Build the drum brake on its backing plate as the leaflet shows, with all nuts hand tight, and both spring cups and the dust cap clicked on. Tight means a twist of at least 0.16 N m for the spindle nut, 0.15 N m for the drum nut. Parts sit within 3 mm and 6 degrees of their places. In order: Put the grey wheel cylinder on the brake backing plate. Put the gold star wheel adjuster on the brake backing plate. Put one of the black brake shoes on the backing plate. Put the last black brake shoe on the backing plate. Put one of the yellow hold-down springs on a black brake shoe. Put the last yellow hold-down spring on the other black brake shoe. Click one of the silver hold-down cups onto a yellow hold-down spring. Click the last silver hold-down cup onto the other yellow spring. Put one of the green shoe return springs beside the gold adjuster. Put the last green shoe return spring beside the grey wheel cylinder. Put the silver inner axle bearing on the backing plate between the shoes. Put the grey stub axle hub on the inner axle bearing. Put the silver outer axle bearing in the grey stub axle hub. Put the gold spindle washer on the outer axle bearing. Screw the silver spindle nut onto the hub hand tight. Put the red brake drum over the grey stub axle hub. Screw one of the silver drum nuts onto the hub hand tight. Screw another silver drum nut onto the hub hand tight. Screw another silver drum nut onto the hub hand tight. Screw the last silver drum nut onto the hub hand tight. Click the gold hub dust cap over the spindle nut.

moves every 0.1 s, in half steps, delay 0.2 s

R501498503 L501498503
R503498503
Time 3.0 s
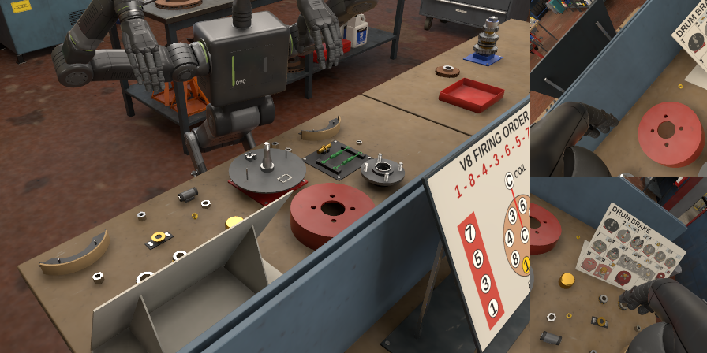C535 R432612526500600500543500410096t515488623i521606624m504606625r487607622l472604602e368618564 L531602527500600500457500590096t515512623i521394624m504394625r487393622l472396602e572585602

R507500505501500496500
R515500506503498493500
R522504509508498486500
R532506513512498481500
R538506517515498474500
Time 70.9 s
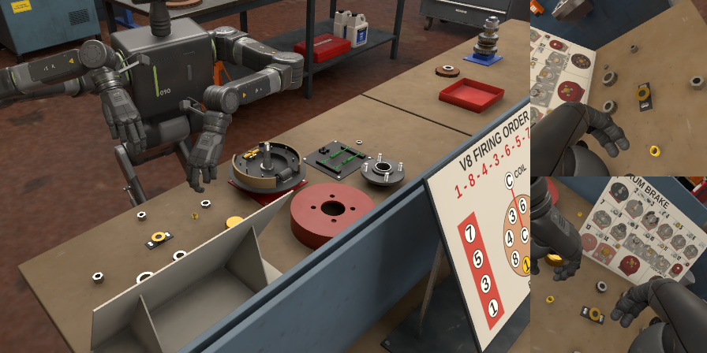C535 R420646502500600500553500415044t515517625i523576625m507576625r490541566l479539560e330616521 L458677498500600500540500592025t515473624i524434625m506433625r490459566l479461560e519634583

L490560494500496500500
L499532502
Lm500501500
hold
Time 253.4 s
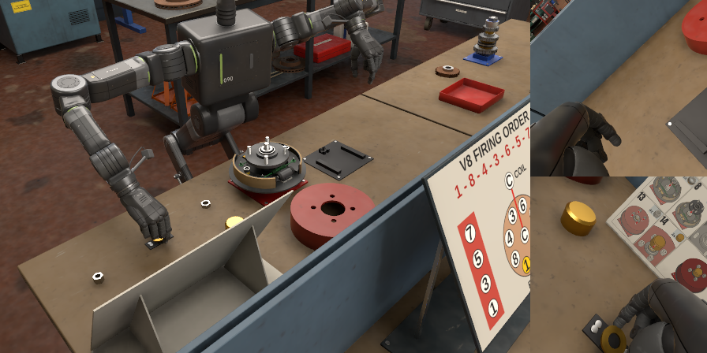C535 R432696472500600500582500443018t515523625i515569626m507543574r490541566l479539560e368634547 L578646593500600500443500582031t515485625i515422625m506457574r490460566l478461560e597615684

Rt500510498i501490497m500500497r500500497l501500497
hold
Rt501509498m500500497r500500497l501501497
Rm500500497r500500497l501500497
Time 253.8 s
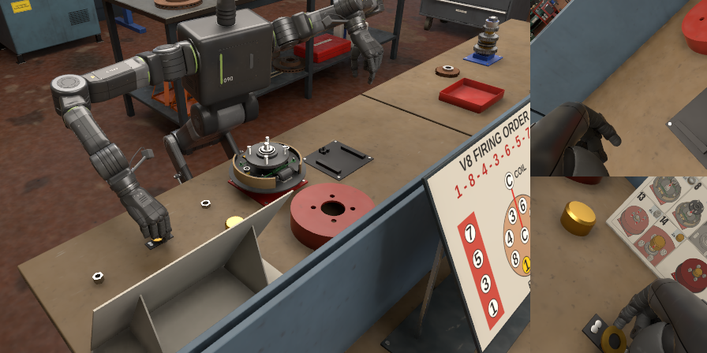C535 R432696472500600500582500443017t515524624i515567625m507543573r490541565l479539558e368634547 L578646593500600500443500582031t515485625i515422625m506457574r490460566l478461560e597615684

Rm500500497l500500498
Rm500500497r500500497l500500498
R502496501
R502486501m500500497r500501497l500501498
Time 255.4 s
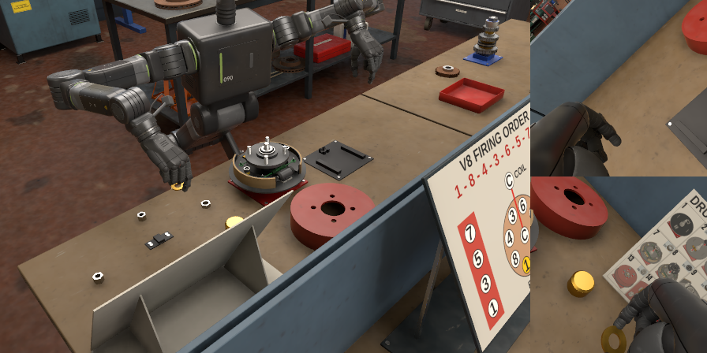C535 R447666485500600499582500443017t515524624i515567626m507544563r490542556l478542550e368629548 L578645593500600500443500582031t515485625i515422625m506457574r490460566l478461560e597614684

R585468573e534474475
R585476573e542470471
R586484575502498501500e544470470
R586492575e549472468
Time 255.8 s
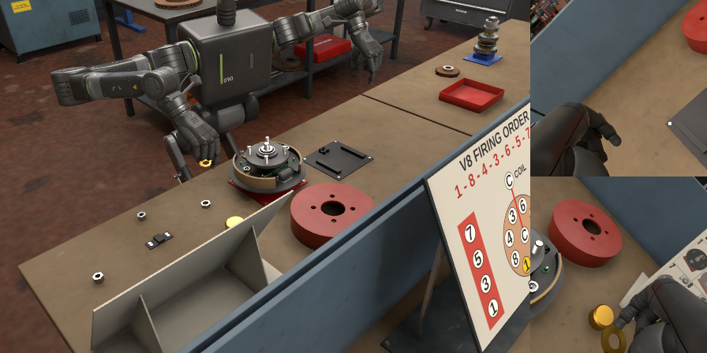C535 R466658501500600499583500444017t515524624i515567626m507544563r490542556l478542550e373625544 L578646593500600500443500582031t515485625i515422625m506457574r490460566l478461560e597615684

R586500575e558470467
R589504574501498498500e565468468
R588506576e573466469
R583508572e578470471
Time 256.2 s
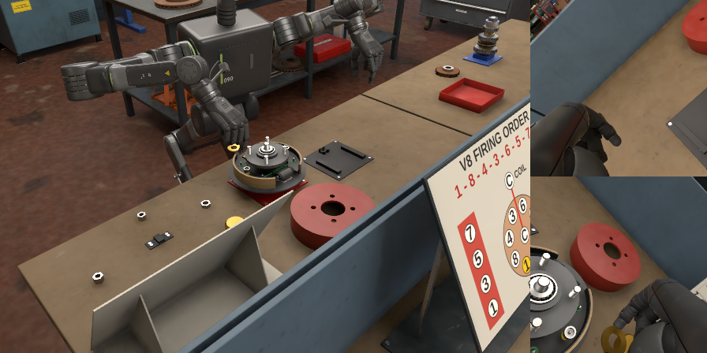C535 R483657516499600500583500445017t515524624i515567626m507544563r490542556l478542550e383619538 L578646593500600500443500582031t515485625i515422625m506457574r490460566l478461560e597615684

R577514567t500509499i502490498r499501500e579476474
R557524551500498500500e564486480
R533528530
R512522513
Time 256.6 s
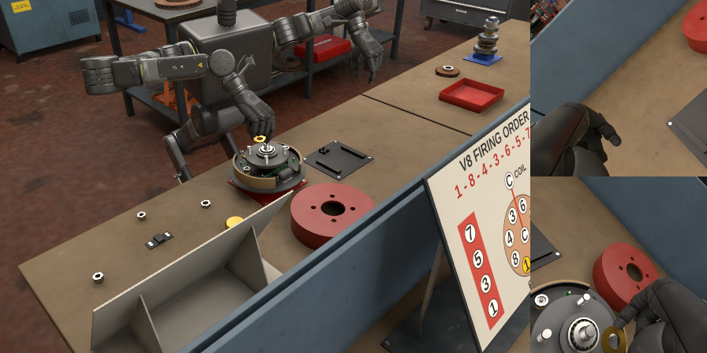C535 R500660530500600500584500445017t515524624i515567626m507544563r490543556l478542550e399613532 L578646593500600500443500582031t515485625i515422625m506457574r490460566l478461560e597615684

hold
hold
hold
hold
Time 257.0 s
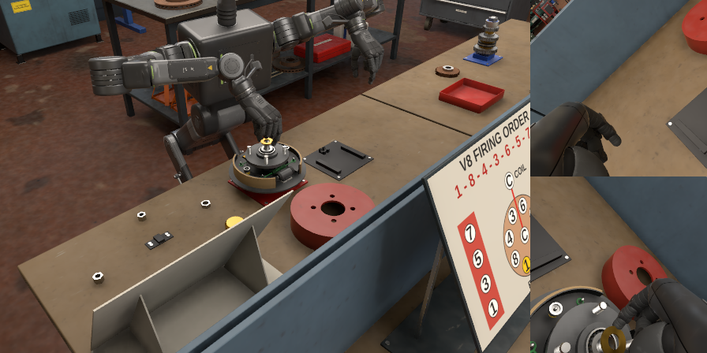C535 R503664533499600500584500446017t515523625i515567626m507544563r489543556l478542550e404612530 L578646593500600500443500582031t515485625i515422625m506457574r490460566l478461560e597615684

hold
R497498501
R496498500
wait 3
R499500502498500499500
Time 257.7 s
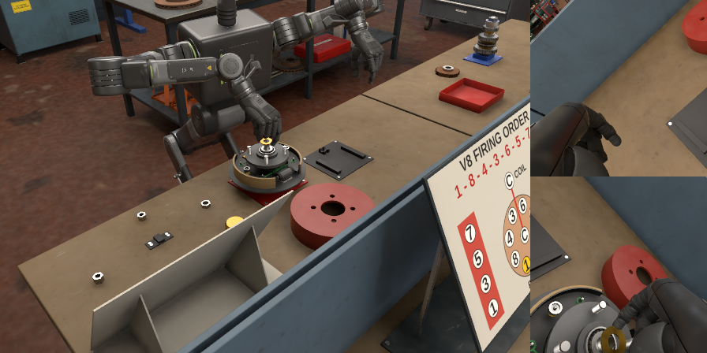C535 R502664533500600500584500446017t515523625i515567626m507544563r489543556l478542550e404613530 L578646593500600500443500582031t515485625i515422625m506457574r490460566l478461560e597615684

R499502502496500500500
R499504502495500502500
R499506502
R499510502
R497512501
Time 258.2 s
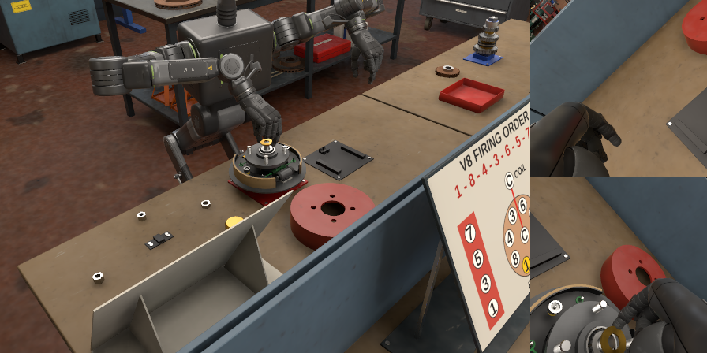C535 R502665532499600498584500446017t515523625i515567626m507544563r489543556l478542550e404612530 L578646593500600500443500582031t515485625i515422625m506457574r490460566l478461560e597615684

R497512501
R497510501
R497510501
R497506501
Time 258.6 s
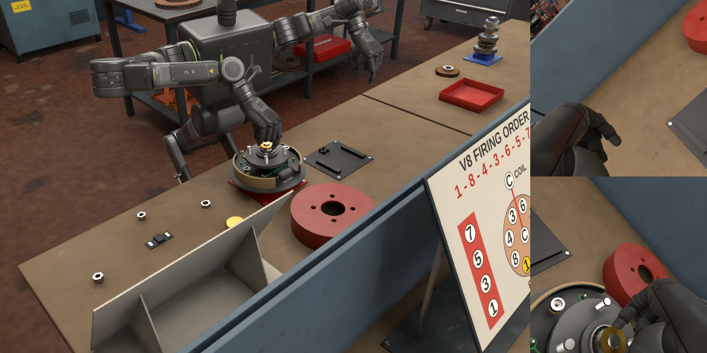C535 R502667533499600497584500446017t515523625i515567626m507544563r489543556l478542550e405613529 L578646593500600500443500582031t515485625i515422625m506457574r490460566l478461560e597615684

hold
hold
Rt501507499i501494499
Rt500502500i500498500
Rt500499500i500501500
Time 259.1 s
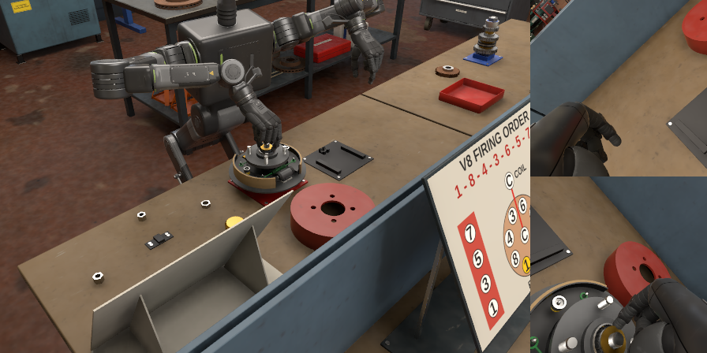C535 R502669533499600497584500446017t515524625i515567626m507544563r489543556l478542550e405614529 L578646593500600500443500582031t515485625i515422625m506457574r490460566l478461560e597615684

Rt500498500i500501500
Rt500498500i500502500
Rt500498500i500502500
Rt500496500i500506500m500500502r500499502l500499501
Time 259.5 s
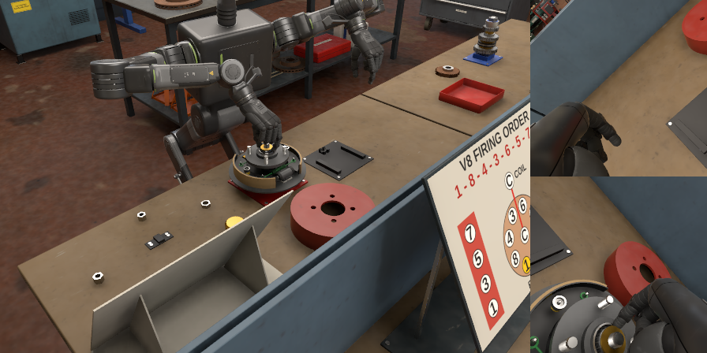C535 R502669533499600497584500446020t515522625i515569626m507544563r489543556l478542550e405614529 L578646594500600500443500582031t515485625i515422625m506457574r490460566l478461560e597615684

Rt500498499i500505499m500499506r500498503l501498505
Rt500500499i500502499r501497505l500499504
Rt500501500m499500506r500499506l501498504
Rm499500505l501499504
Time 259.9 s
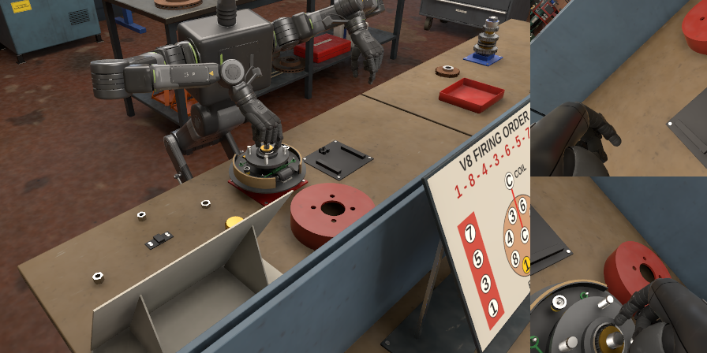C535 R502669533499600497584500446025t515519624i515574625m507544567r490541559l478540553e405614529 L578646593500600500443500582031t515485625i515422625m506457574r490460566l478461560e597615684

R499490502m500500504r500500504l501500504
R499482502m500500503
R499472502r500500502l500500502
R497472501r500500501
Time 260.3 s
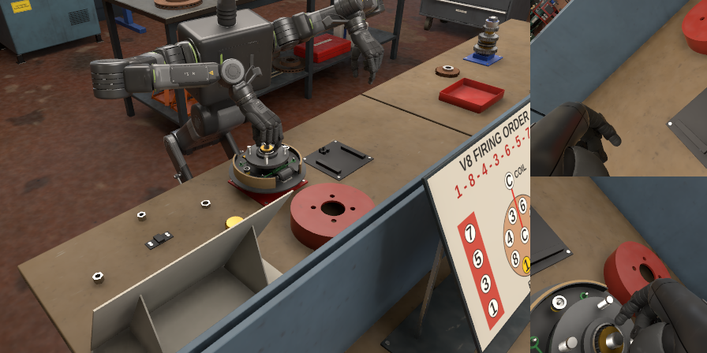C535 R502668533499600498584500446024t515520625i515574625m506543573r490540565l479539558e405614529 L578646593500600500443500582031t515485625i515422625m506457574r490460566l478461560e597615684

R497482501
hold
hold
R488486493500494500500t500502499
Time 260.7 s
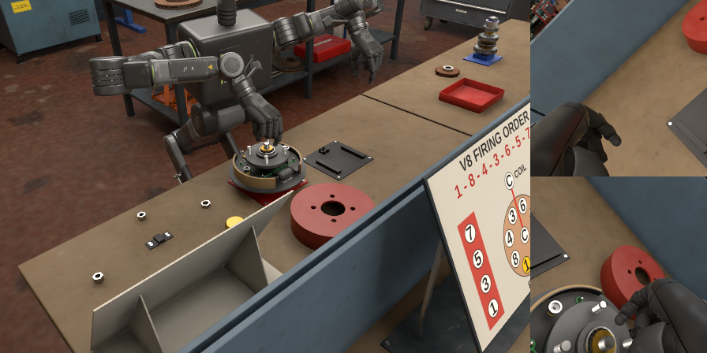C535 R502664533499600497584500446024t515520625i515574625m506543574r490540566l479539560e405612530 L578646594500600500443500582031t515485625i515422625m506457574r490460566l478461560e597615684

R474474485500486500500t500501499i500499500
R454470475500474500500
R440478467502466501500t500499500e424520523
R431486464503460499500
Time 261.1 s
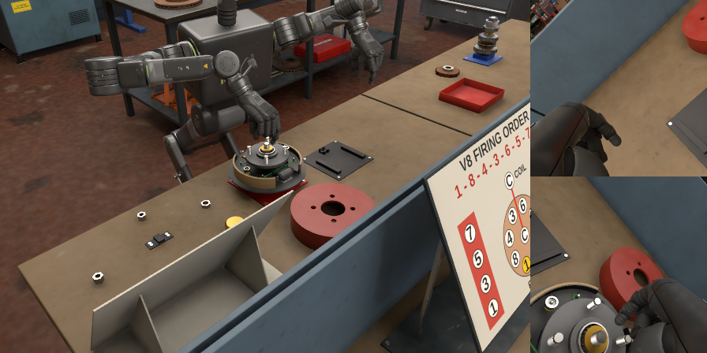C535 R499661531499600497587500451022t515521624i515573625m506543574r490540566l479539560e402613531 L579646593500600500443500582031t515485625i515422625m506457574r490460566l478461560e597615684

R429488461503460499500
R431496462502458501500
R432504460502458501500
R433520463502460501500
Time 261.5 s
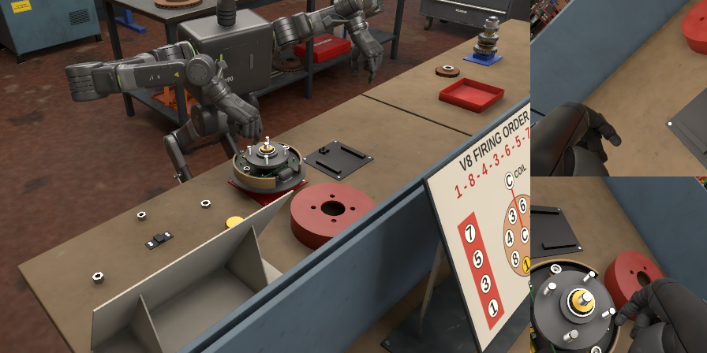C535 R486658523500600498597500476023t515520624i515573625m506543574r490540566l479539560e387618535 L578646593500600500443500582031t515485625i515422625m506457574r490460566l478461560e597615684

R433532463502460501500
R431542462500458500500
R433550463500458500500e480520512
R435560463500460500500e486516509
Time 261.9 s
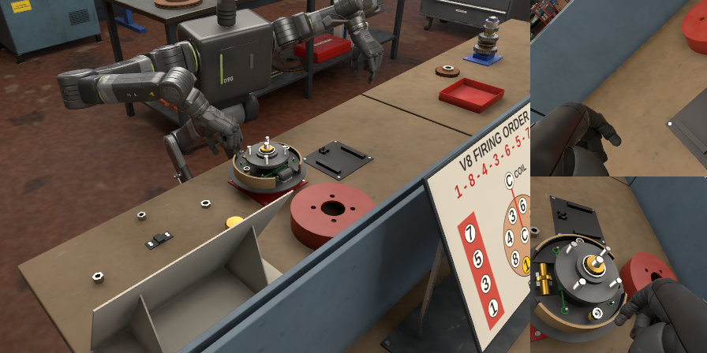C535 R473663515500600500600500503023t515520624i515573625m506543574r490540566l479539560e379625539 L578646593500600500443500582031t515485625i515422625m506457574r490460566l478461560e597615684

R440574467502464501500
R454588475500472500500
R473596487500482500500
R487584495
